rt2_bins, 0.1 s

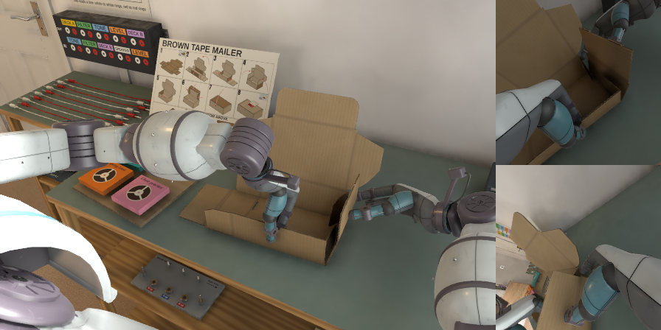R 738 -294 81, -45 87 -20, 85 35 -39, 59, tips 21 5 154, 21 115 154, 9 54 93. L 612 -163 49, -27 -1 -96, -96 1 27, 0, tips 21 -39 152, 26 -57 151, 6 -57 150. Base. Camera 56 -500 710, 66 47 -59, 54 -84 -6

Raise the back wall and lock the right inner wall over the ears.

0 125 128 128 128 128 130 160 127 135 128 128 122 128 128 128 125 128 128 128 128 128 128 255 128 128 128 128 128 128 128 128 128 128 128 128
